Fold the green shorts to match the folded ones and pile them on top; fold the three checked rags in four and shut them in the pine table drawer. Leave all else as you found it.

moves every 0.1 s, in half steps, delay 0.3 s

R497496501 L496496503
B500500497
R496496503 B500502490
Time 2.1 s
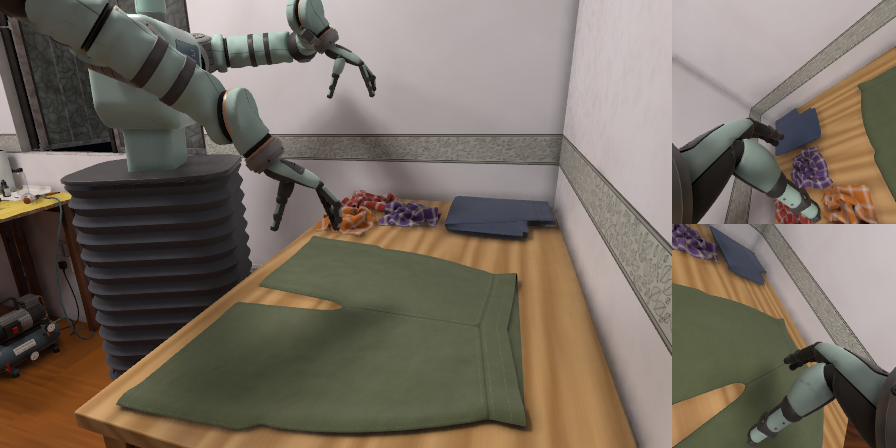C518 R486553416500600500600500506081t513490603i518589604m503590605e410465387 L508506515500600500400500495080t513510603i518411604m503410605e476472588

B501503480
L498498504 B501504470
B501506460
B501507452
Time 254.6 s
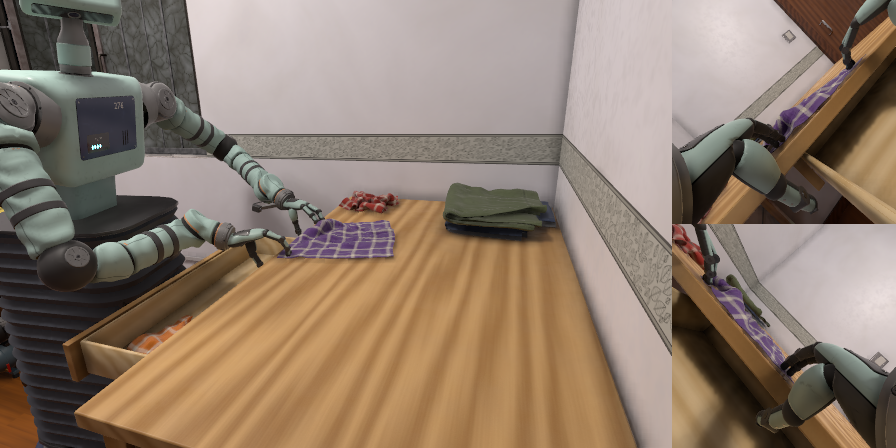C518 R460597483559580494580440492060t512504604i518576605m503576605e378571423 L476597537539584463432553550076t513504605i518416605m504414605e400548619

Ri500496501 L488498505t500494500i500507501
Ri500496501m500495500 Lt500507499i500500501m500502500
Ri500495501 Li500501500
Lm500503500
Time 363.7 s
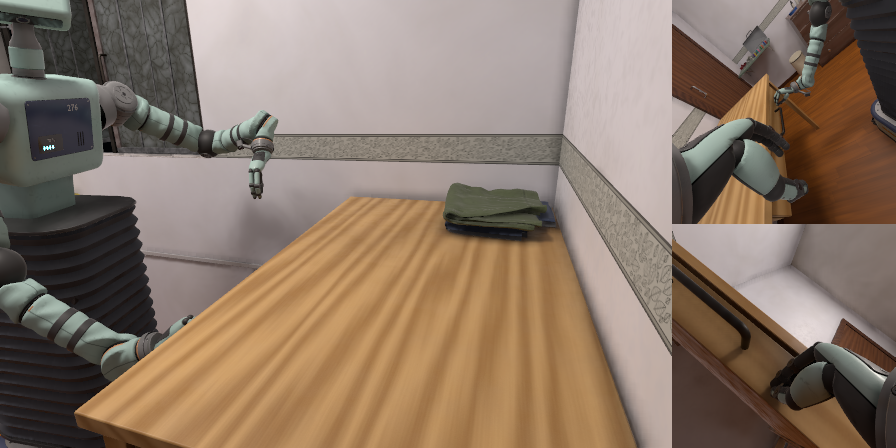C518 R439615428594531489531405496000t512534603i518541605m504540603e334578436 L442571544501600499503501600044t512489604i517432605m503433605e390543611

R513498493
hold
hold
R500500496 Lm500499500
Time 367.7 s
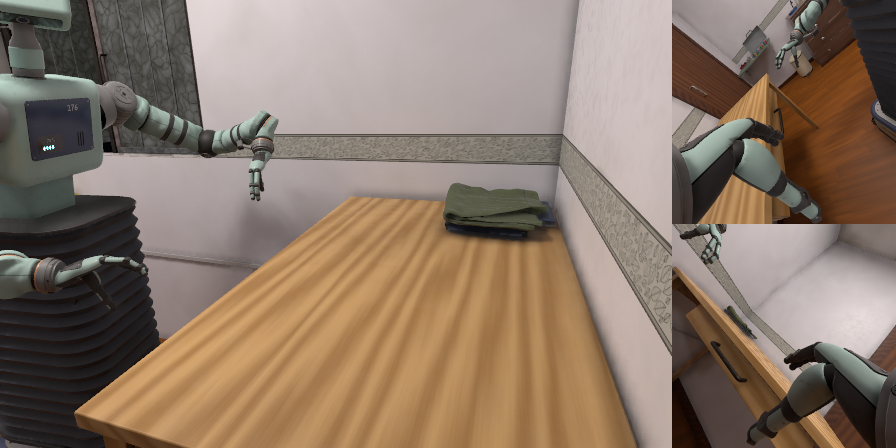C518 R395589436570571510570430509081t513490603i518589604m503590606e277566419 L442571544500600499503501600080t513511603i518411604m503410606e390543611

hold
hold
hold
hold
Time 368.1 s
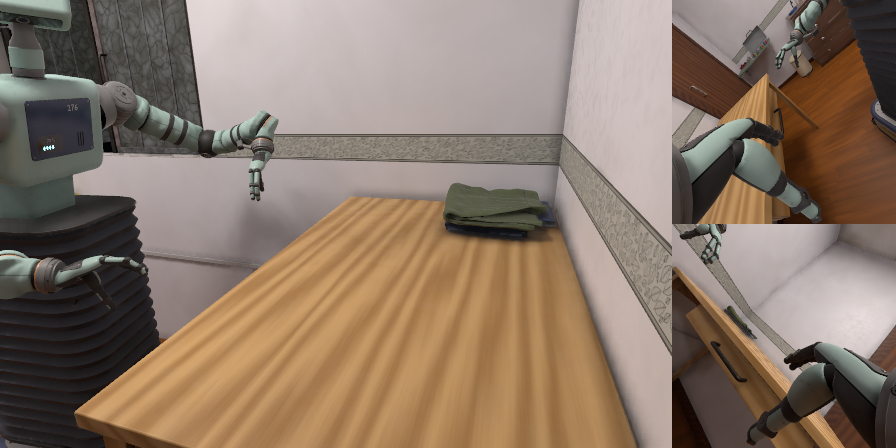C518 R395589436570571510570429509081t513490603i518589604m503590606e277566419 L442571544500600499503501600080t513511603i518411604m503410606e390543611

done
